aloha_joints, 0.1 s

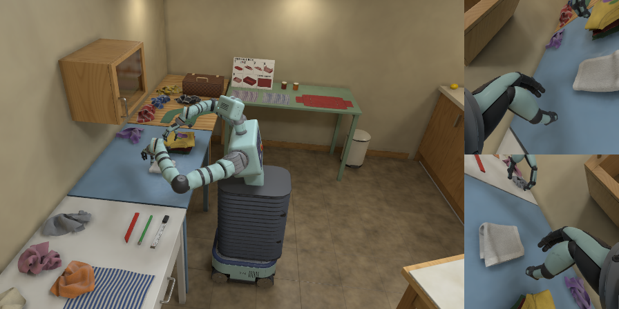R joints 86 71 -54 120 89 -73 62, 542 -123 162, 12 8 -99, 83 54 14, 45, tips 13 11 104, 18 68 105, 3 68 105. L joints 82 64 -47 103 95 -73 41, 604 135 162, 11 -8 -99, -78 61 -14, 45, tips 13 -11 105, 18 -68 105, 3 -67 105. Torso joints 149. Base. Camera 13 1661 1227, 6 -84 -54, -99 -10 5
[1.427, 1.110, -0.826, 1.804, 1.660, -1.278, 0.717, 0.55, 0.013, -0.011, 0.105, 0.018, -0.068, 0.105, 0.003, -0.067, 0.105, 1.493, 1.239, -0.940, 2.103, 1.551, -1.277, 1.090, 0.56, 0.013, 0.011, 0.104, 0.018, 0.068, 0.105, 0.003, 0.068, 0.105, 0.149, 0.000, 0.000, 0.000]

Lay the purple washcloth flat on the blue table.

[1.427, 1.103, -0.828, 1.792, 1.660, -1.277, 0.710, 0.55, 0.013, -0.010, 0.105, 0.018, -0.068, 0.105, 0.003, -0.068, 0.105, 1.490, 1.234, -0.941, 2.092, 1.551, -1.273, 1.080, 0.55, 0.013, 0.011, 0.104, 0.018, 0.068, 0.105, 0.003, 0.068, 0.105, 0.149, 0.006, -0.001, 0.000]
